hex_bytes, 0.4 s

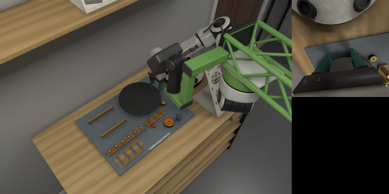R 50 1080 972, 0 100 0, 65 0 -76, 60. Base. Camera 1120, -1 77 63, 100 1 0

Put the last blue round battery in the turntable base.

69C8008038008008005CE800800800
